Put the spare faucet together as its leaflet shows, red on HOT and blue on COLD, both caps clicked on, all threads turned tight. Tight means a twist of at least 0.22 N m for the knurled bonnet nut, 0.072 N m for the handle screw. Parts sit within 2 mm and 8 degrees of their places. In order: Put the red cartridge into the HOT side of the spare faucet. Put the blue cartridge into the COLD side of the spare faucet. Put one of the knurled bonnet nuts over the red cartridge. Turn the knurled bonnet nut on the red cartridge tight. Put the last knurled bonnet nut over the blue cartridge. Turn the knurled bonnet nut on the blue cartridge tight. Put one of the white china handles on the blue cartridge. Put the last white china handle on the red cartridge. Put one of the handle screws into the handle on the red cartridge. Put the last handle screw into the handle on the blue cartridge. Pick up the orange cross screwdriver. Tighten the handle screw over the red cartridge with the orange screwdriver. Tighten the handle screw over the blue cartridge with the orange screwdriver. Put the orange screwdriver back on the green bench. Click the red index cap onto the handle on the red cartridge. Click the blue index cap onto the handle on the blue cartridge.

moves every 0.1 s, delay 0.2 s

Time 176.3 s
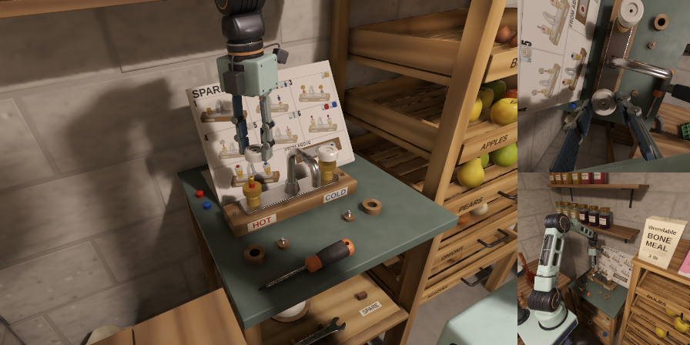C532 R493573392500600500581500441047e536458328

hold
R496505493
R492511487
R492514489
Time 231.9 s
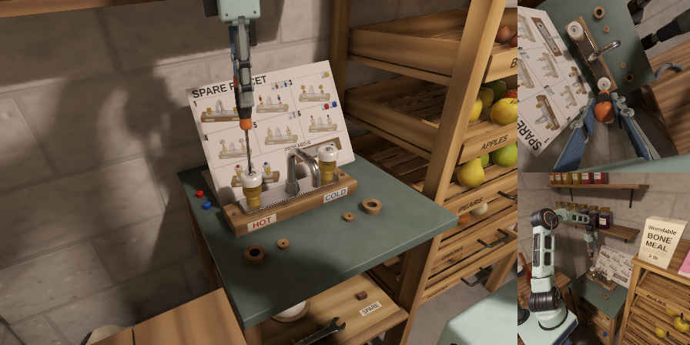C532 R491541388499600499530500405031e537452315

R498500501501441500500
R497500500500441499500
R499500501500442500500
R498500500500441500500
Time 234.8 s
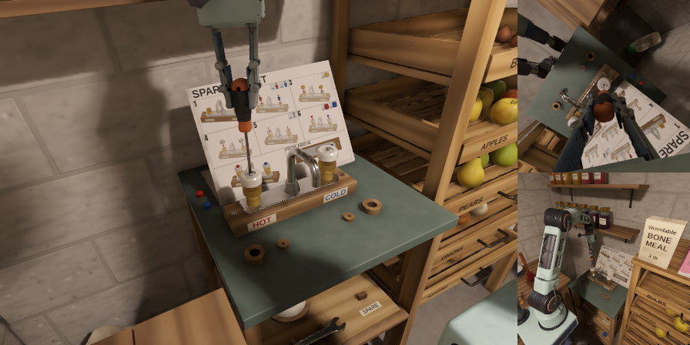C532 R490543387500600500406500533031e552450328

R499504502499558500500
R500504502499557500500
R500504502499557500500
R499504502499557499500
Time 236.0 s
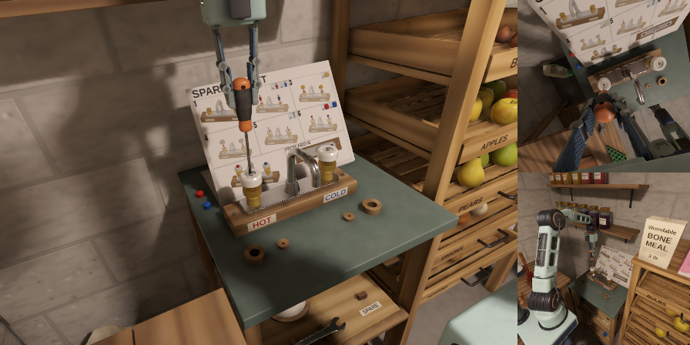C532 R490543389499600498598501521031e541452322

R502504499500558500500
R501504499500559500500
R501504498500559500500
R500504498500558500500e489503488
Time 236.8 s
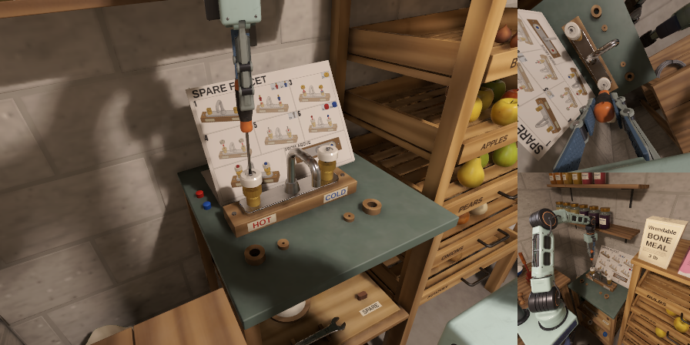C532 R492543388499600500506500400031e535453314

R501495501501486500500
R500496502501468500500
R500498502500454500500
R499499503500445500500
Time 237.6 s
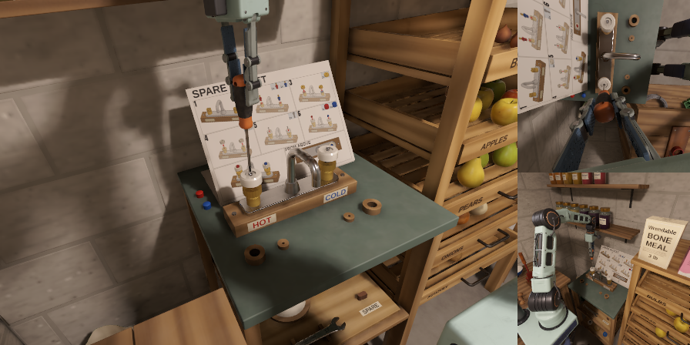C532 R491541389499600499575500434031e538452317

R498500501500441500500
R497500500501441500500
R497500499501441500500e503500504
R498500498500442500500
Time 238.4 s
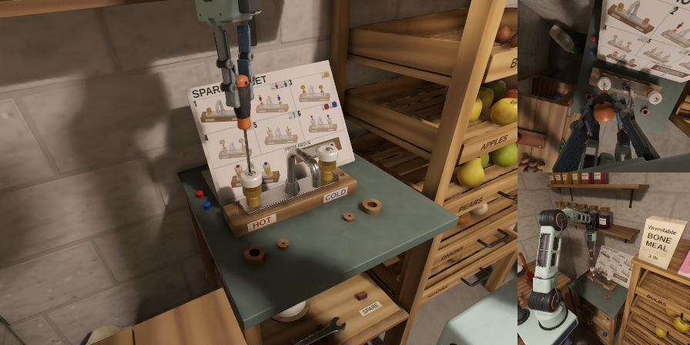C532 R489541389500600498548501588031e543452323

R500500498500441500500
R501500497500441500500
R502499497500442500500
R502500498500442500500
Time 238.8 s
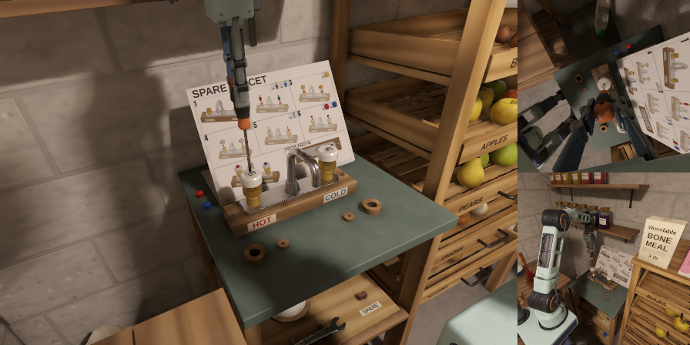C532 R489541388501600499462501592031e547451326

R502500499500442501500
R502500499501445501500
R502500499501466500500
hold
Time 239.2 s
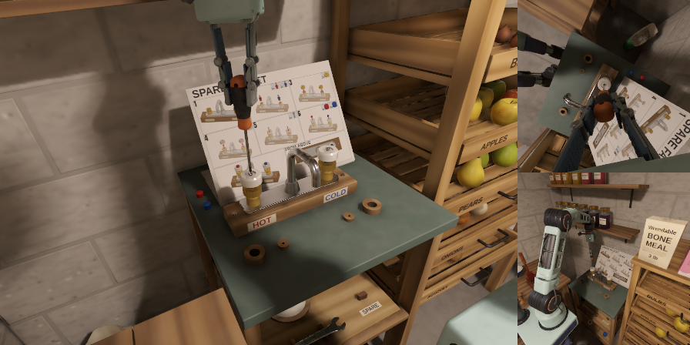C532 R490541387501600500404501529031e551450328

R500499500500498500500
hold
hold
R500505501
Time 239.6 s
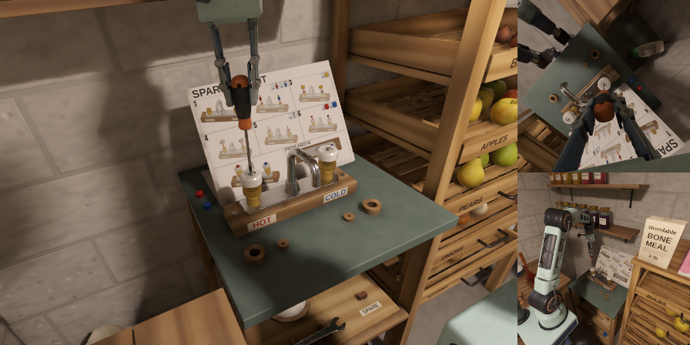C532 R490541387501600500400500509031e553450328

R500509501500504500500
R499507500499524500500e492501498
R498503500499545499500
R497503500499555499500
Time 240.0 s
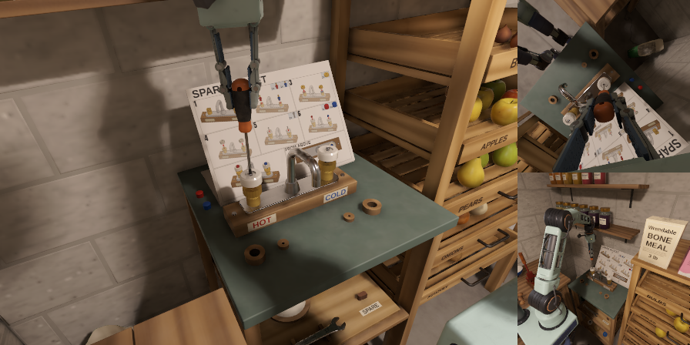C532 R490543387500600500401500517031e552450328

R498503501499558499500
R499503502499557500500
R499503502499559500500
R499503502499558500500
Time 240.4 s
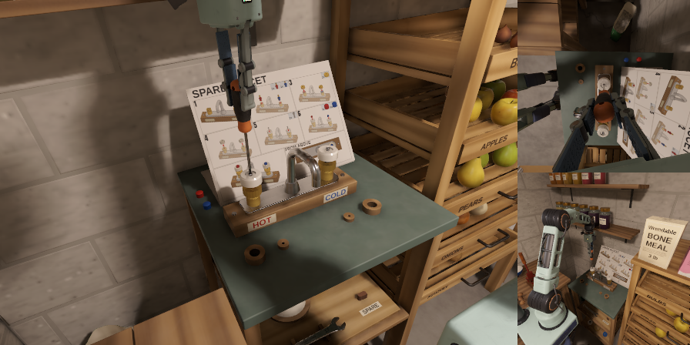C532 R489543388501600499444501583031e548451327

R499503502499557500500
R500503502499558500500
R500503502500558500500
R501503501500557500500
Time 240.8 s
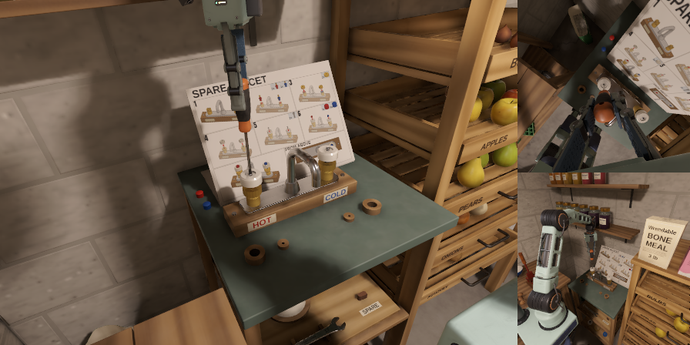C532 R489543389500600498528502596031e545452325

R501503501500559500500e491501491
R501503501500558500500
R501503501500558500500
R502503500500557500500
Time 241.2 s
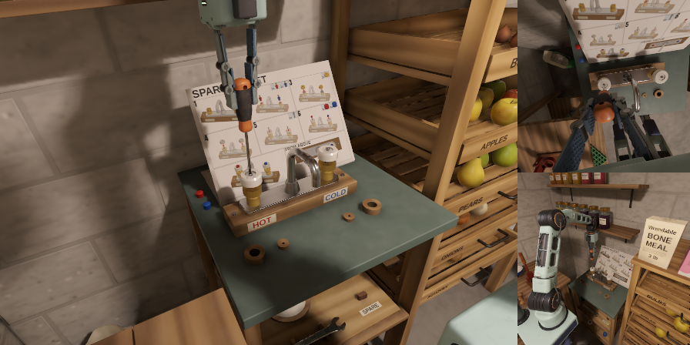C532 R490543389499600498591502541031e542452323

R502503500500556500500
R500500500500500500500
hold
hold
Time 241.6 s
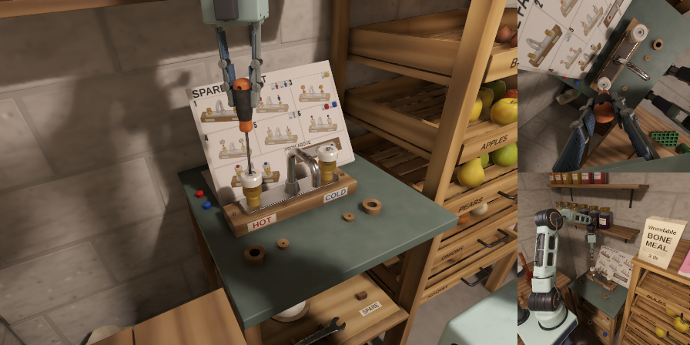C532 R491543389499600498596501471031e540452319

R500500500
hold
hold
R500502500500504500500
R500504500500510500500
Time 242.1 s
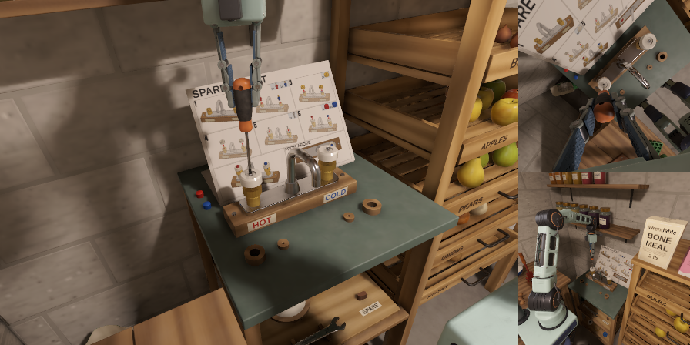C532 R491543389499600498599501490031e540452320

R500504500500513500500
R501505500500514500500
R500505500500511500500
R500505500
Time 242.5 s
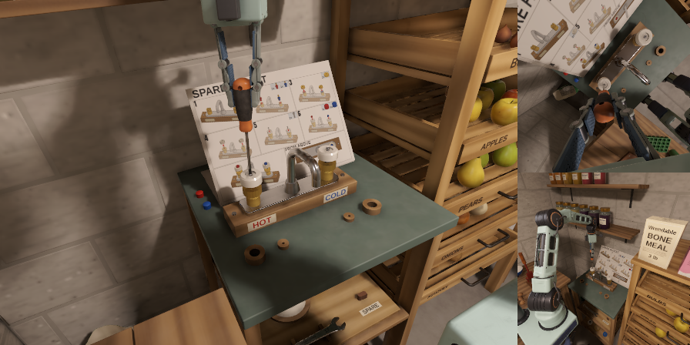C532 R491543389499600498598501478031e540452320

hold
hold
R500492500501498500500
R502480501501491500500
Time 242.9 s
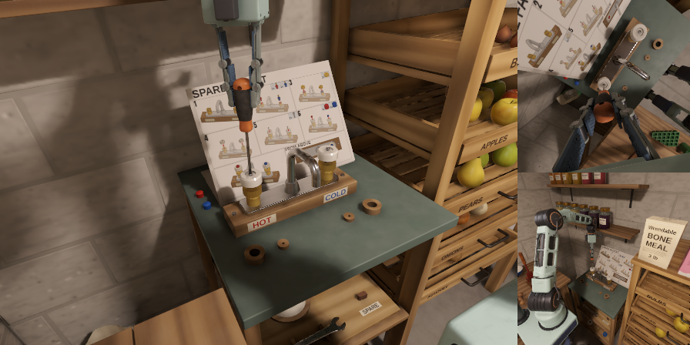C532 R491543389498600498595501469031e540452320

R508470502501475500500
R514469504501461500500
R519473507501454500500
R521477507501452499500
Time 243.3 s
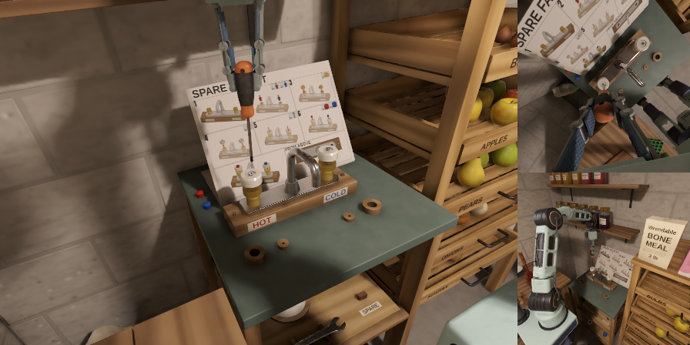C532 R493534390499600499600501495031e543450319

R523483507501453499500
R523486507501453499500
R524490507500452499500
R524492508500453499500
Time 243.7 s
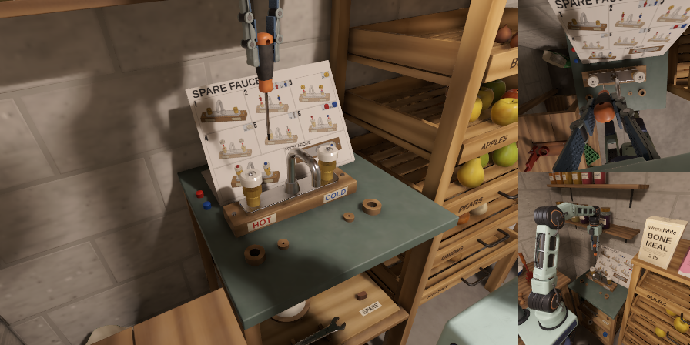C532 R503525393499600500578501563031e550447320

R525496508501453499500
R526499508501453499500
R526502508500452499500
R526506509500452499500
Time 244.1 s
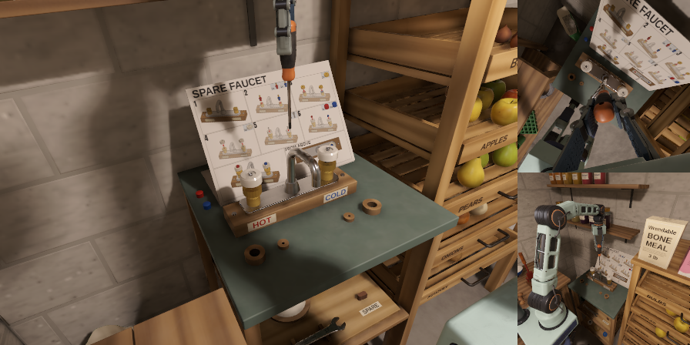C532 R514522397500600500517500598031e557446321

R525510509500452499500e508498501
R525513508500452499500e507499501
R523519507500454499500
R522523507501458499500
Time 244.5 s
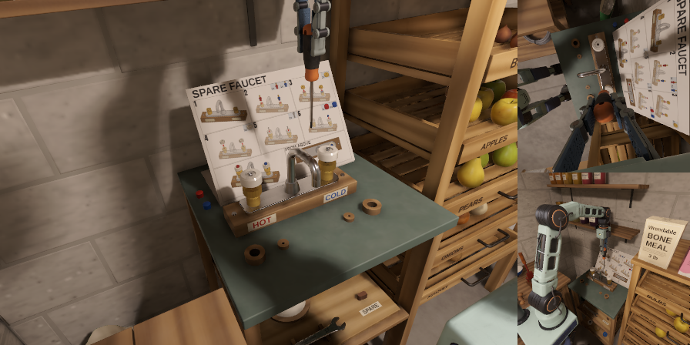C532 R525525401501600500447501585031e561445322

R515522506501472499500
R509519503500486499500
R503511501
R501503500
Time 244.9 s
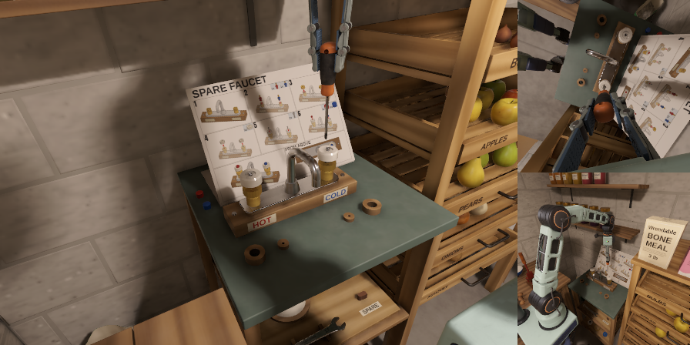C532 R533535403502600501412501547031e564445323

hold
hold
R502502505
R504505509
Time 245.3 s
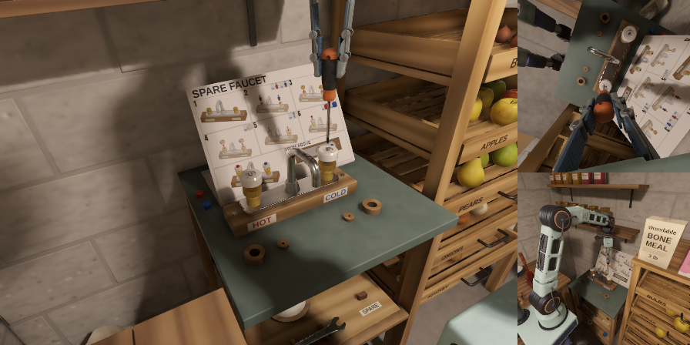C532 R533536404502600501411502546031e564445324

R504508509500500501500
R503508506
R502505502
hold
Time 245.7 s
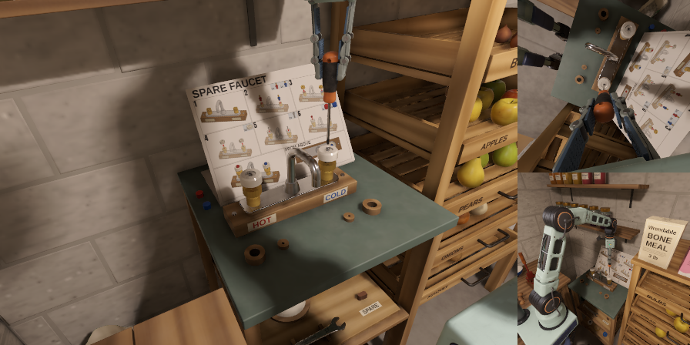C532 R535539407501600500411501546031e564446327

hold
R500499500
hold
R500502500
R501504500
R501505500
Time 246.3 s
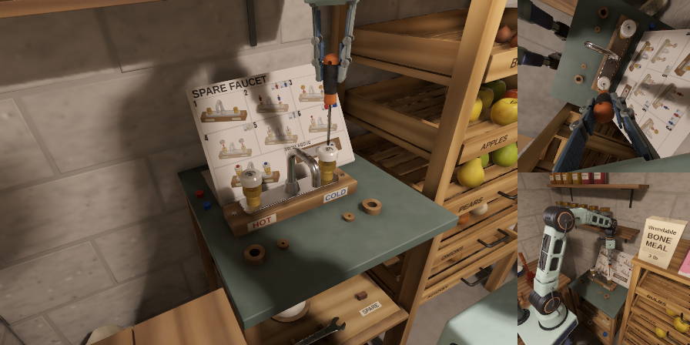C532 R535540407501600501411501546031e564446327

R500505500
R500506500
R501506500
R500500500
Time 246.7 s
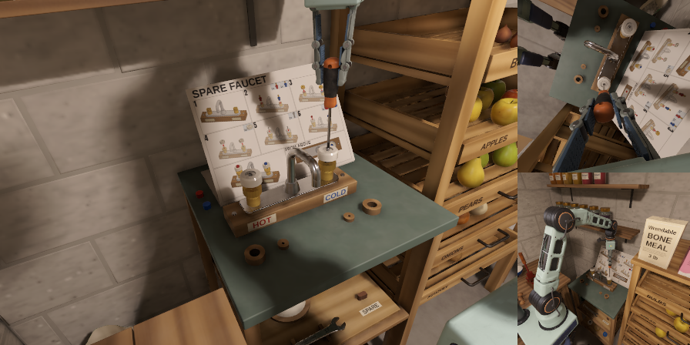C532 R535542407501600501411500546031e564447328

hold
hold
hold
hold
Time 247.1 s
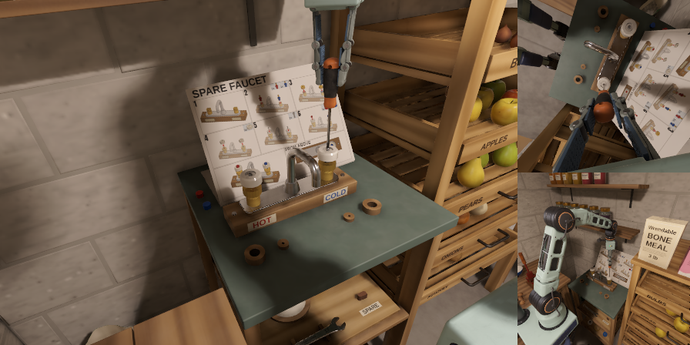C532 R535542407501600501411500546031e564447327

hold
R499502501500524500500
R498504502500548500500
R498504503500556499500
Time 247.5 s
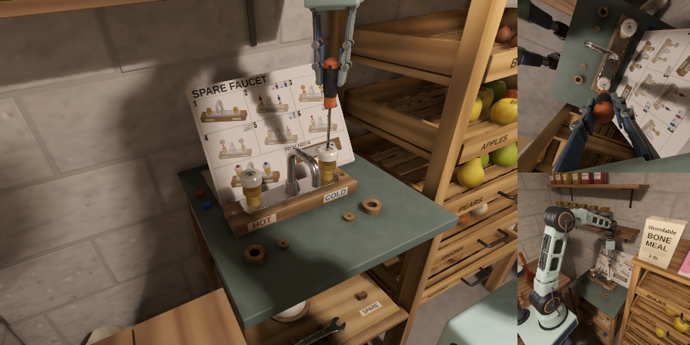C532 R535542407501600501414500551031e564447327

R499504503500557500500
R500504503500558500500
R500504503500557500500
R500504503500557500500
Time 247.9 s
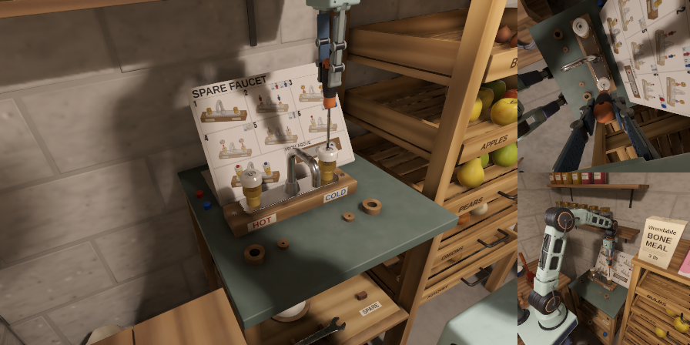C532 R534542408501600499480501598031e561448328

R501504502500557500500
R501503502500557500500e488502498
R502503502500557500500
R501503501500557500500
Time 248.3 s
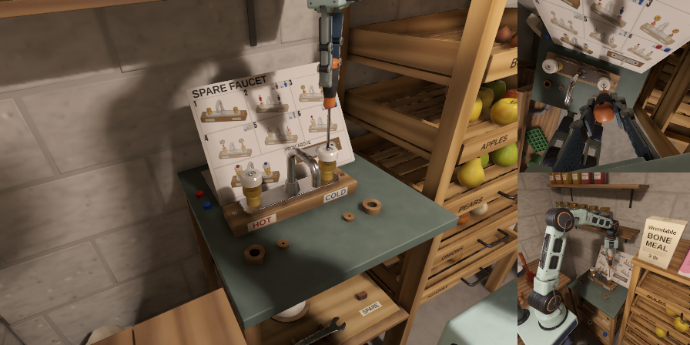C532 R535542409501600498562501579031e557449329

R502503501501558500500
R502503501501558500500
R502503501500558500500
R502503500501557500500
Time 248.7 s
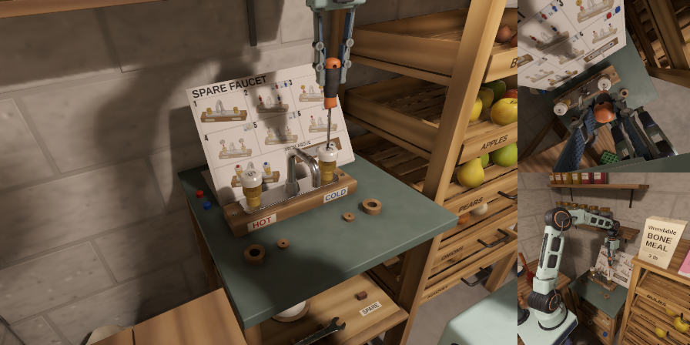C532 R536542409499600498600501503031e553449327

R502503499501557500500e488502492
R502503499501557500500
R501503499501558499500
R500503498501558499500
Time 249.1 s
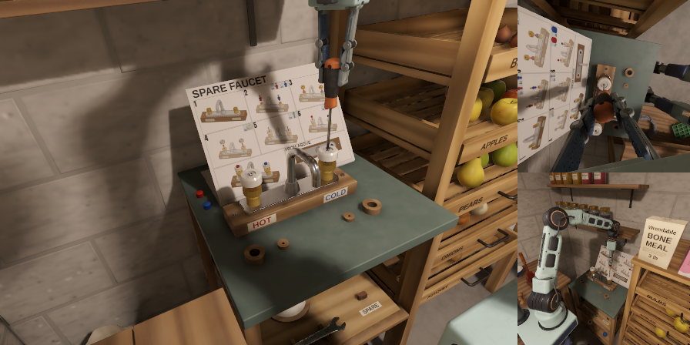C532 R537542409498600499568501427031e549450325

R500503498501558500500
R500503499500557500500
R499502499500553499500e481507495
R499499499500533499500
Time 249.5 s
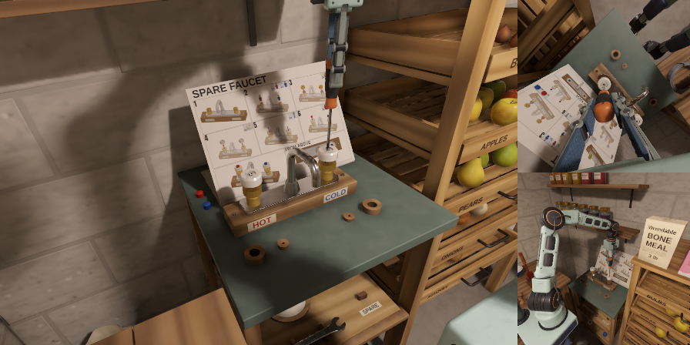C532 R537542408498600501487500401031e545451322

R500496500501510499500
R501494501501485499500
R501496502500467500500
R500498502500454500500
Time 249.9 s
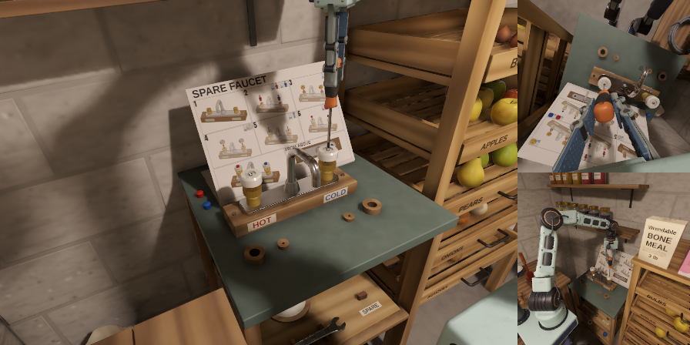C532 R537541408500600501453501412031e540452321

R500499503500445500500
R500499502500442500500
R499500502500442500500
R499500502500442500500
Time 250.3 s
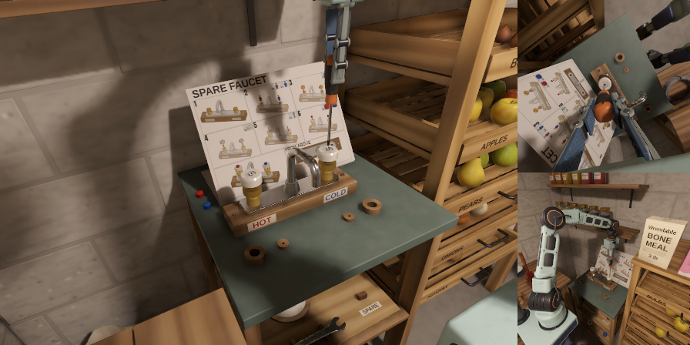C532 R537540409499600500525501403031e546450323

R498500502500442500500
R498499502500442500500e506500505
R498499501500440500500
R497500500500440499500
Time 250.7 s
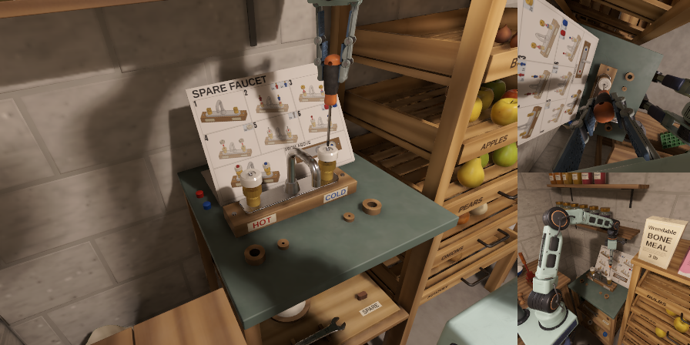C532 R536540409499600499590501457031e551449325

R497500500501441499500
R497500499500442500500
R498500498500441500500
R498500499500441500500
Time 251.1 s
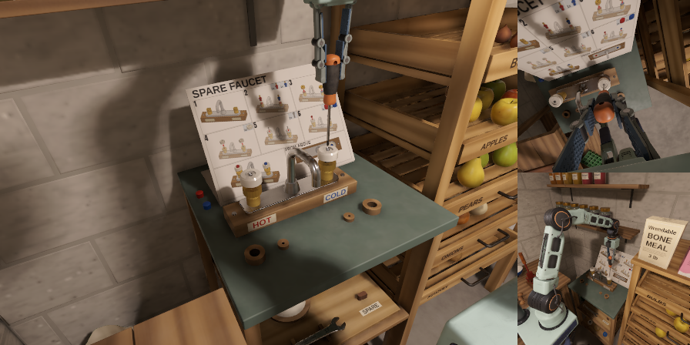C532 R535540409500600499590500544031e554449327

R499499498500441499500
R499499497500442499500
R500500497500443500500
R500500497500441500500
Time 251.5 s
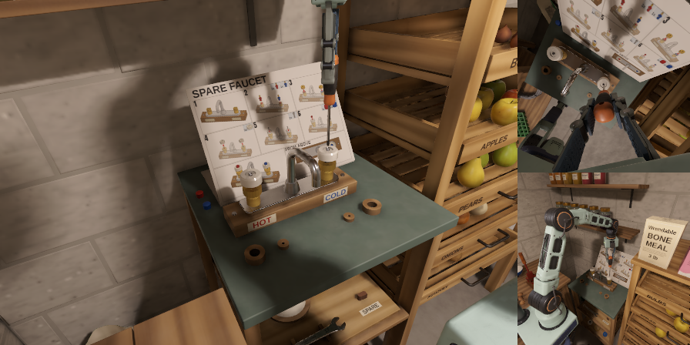C532 R534540409502600499521501598031e558448328

R501500497500442499500
R501500498500441499500e505498499
R501499499500446500500
R501500499500465500500
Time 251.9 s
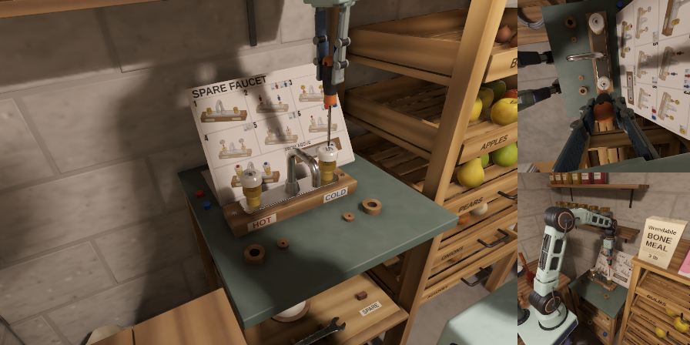C532 R535540407502600500438501578031e562447328

hold
R500500499500498500500
hold
hold
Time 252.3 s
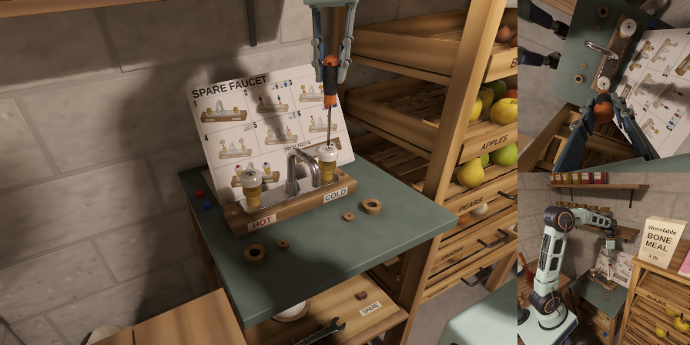C532 R535540407502600501411501546031e564446327

R500504500
R500508500499504500500
R499507501499524500500
R499503502500545500500
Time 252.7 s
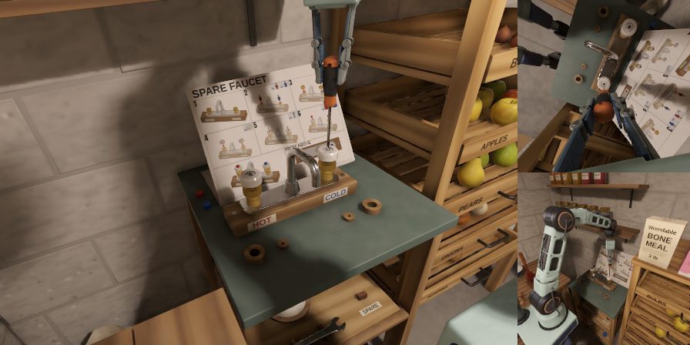C532 R535542407501600501412501547031e564446327

R499502502500554500500
R499502502500558500500
R500502502500558500500
R500502502500558500500
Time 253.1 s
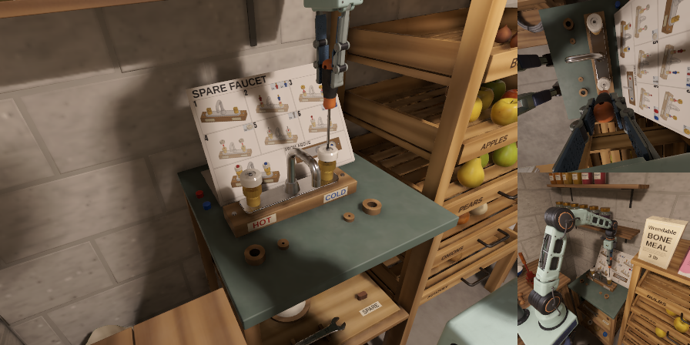C532 R534542408501600499459501591031e561447328

R500502502500558500500e488503499
R501502502500557500500
R501502502500557500500
R502502502500558500500
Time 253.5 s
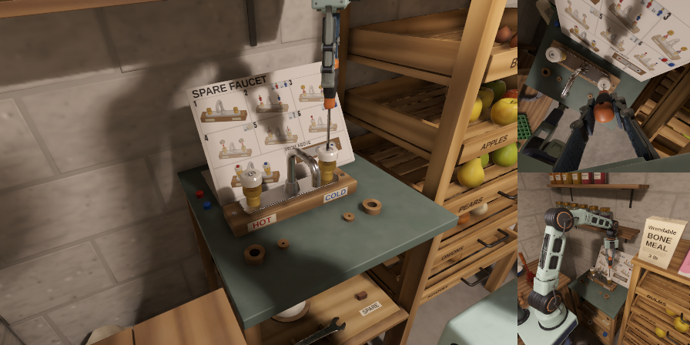C532 R535542409501600499543501590031e558448328

R502502501500557500500
R502502501500557500500
R502502500500558500500
R502502500500559500500e487502495
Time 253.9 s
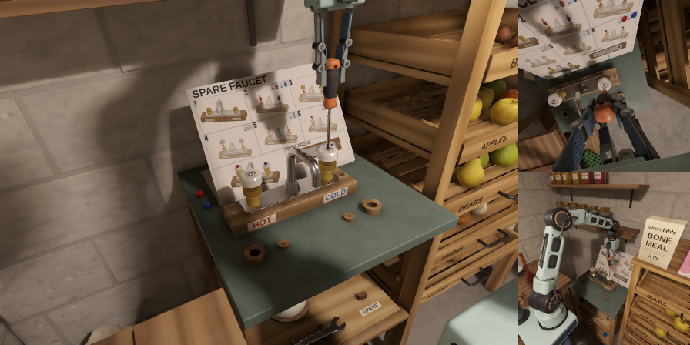C532 R535542409500600499596501526031e554449327

R501502499501558500500
R501502499501557499500
R501502499500558500500
R501502499500559500500
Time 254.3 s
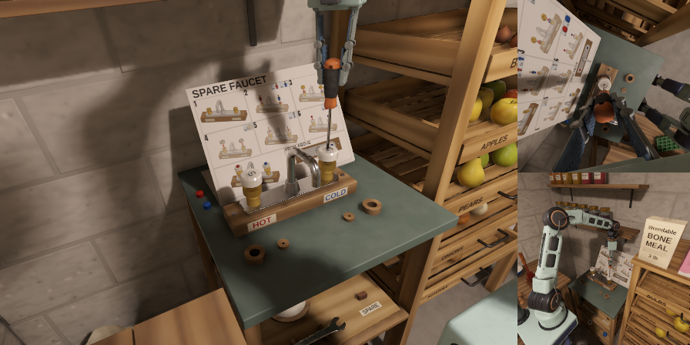C532 R536542409499600500583500444031e550450325

R501502498500558500500
R500502498501558499500
R500502498500558499500e481506493
R499502499500553500500
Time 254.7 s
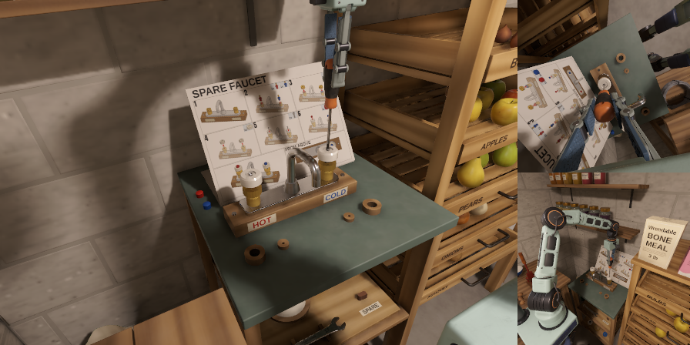C532 R537542408499600500509500400031e545451323

R499499499500533499500
R500495500501510499500
R501494501501486499500
R501495501500467500500
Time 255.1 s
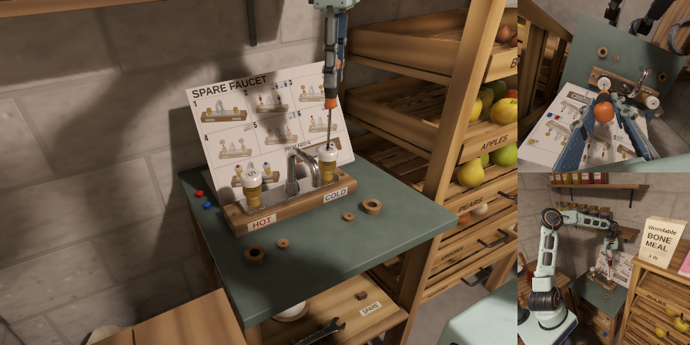C532 R536542407500600501450500413031e539453321

R500498502500454500500
R500499503500446500500
R500499502500442500500
R499500502500441500500
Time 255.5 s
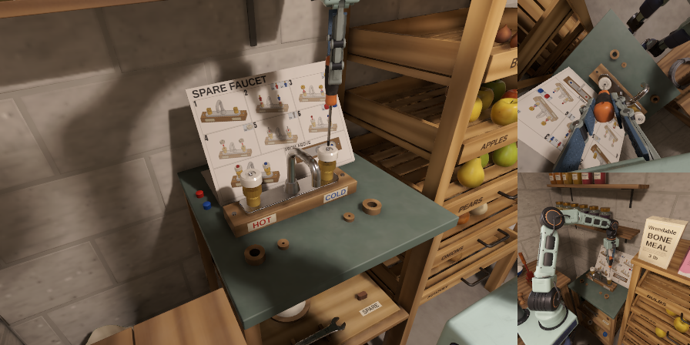C532 R537540408500600501502501400031e544451322

R499500502500442500500
R498500502500442499500e507500505
R498499501500441500500
R498500500500441500500
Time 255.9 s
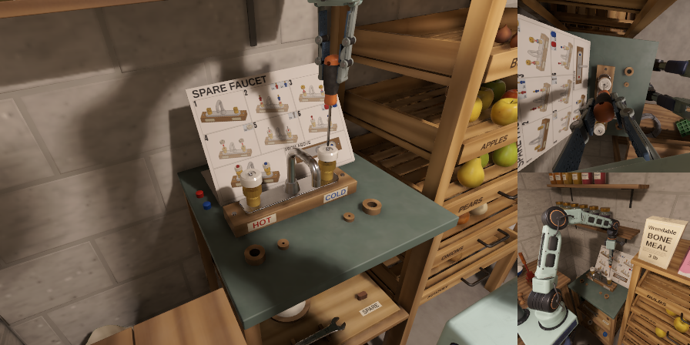C532 R536540409499600500579501439031e550449324

R498500500500440500500
R497500500500440499500
R497499499500442499500
R498499499500441500500
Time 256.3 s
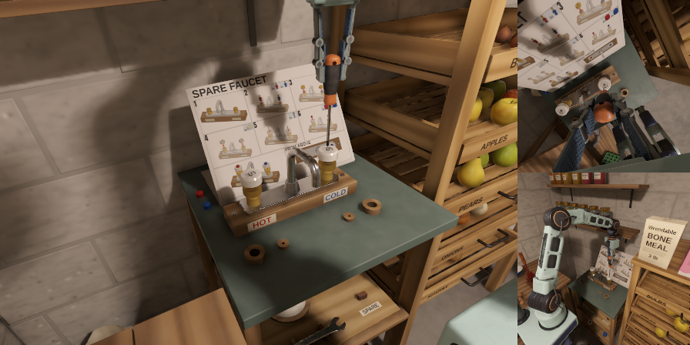C532 R535540409500600499597501523031e553449326

R499500499500442500500
R499500498500441500500
R499500497500441500500e505498499
R500499497500440500500
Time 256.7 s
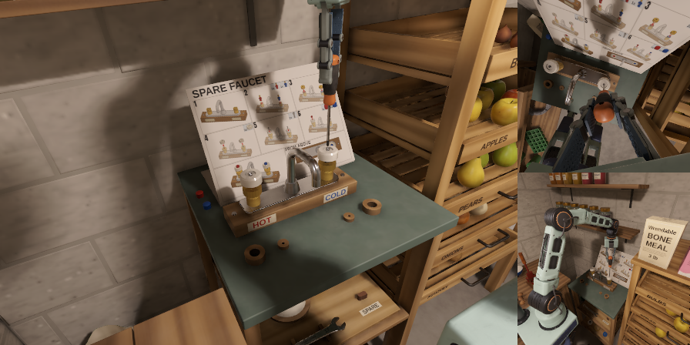C532 R535540409501600499543501590031e557448328

R500500498500441499500
R501500498500441499500
R501500498500441500500
R502499498500446500500
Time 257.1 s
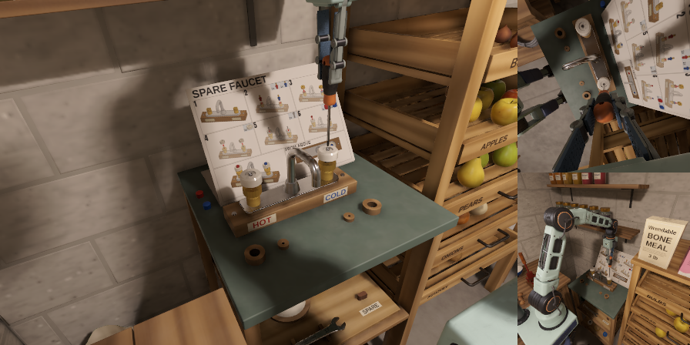C532 R534540408502600500456501590031e560447328

R501499499500466500500
hold
hold
R501500500500500500500
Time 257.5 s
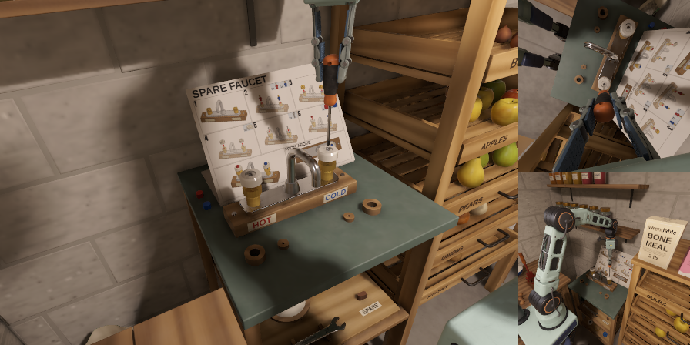C532 R535540407501600500411501546031e564447328

hold
R500500500
R500501500
R500505500
R500508500500504500500
